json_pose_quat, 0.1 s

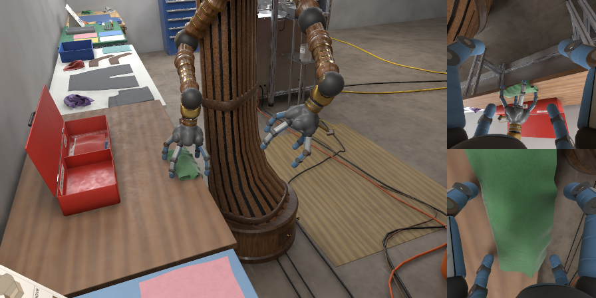R -41 -575 858, -12 -13 -98, 99 3 -12, 181, tips 0 -101 179, 99 0 179, 0 100 180, -99 0 179. L 331 -480 983, -50 -14 -86, 78 -51 -36, 160, tips 0 89 179, 90 0 179, 0 -90 179, -90 0 179. Base. Camera 654 -1505 1599, -42 75 -51, 88 47 -3
{"right": {"position": [-0.041, -0.575, 0.858], "rotation": [0.002, 0.690, 0.719, -0.087], "gripper": 0.181, "thumb": [0.000, -0.101, 0.179], "index": [0.099, 0.000, 0.179], "middle": [0.000, 0.100, 0.180], "ring": [-0.099, 0.000, 0.179]}, "left": {"position": [0.331, -0.480, 0.983], "rotation": [0.067, -0.829, -0.490, 0.259], "gripper": 0.160, "thumb": [0.000, 0.089, 0.179], "index": [0.090, 0.000, 0.179], "middle": [0.000, -0.090, 0.179], "ring": [-0.090, 0.000, 0.179]}, "base": [0.000, 0.000, 0.000]}

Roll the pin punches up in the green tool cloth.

{"right": {"position": [-0.040, -0.575, 0.858], "rotation": [0.002, 0.689, 0.719, -0.092], "gripper": 0.170, "thumb": [0.000, -0.098, 0.179], "index": [0.096, 0.000, 0.179], "middle": [0.000, 0.097, 0.180], "ring": [-0.096, 0.000, 0.179]}, "left": {"gripper": 0.159, "thumb": [0.000, 0.090, 0.179], "index": [0.090, 0.000, 0.178], "middle": [0.000, -0.089, 0.178], "ring": [-0.090, 0.000, 0.178]}}
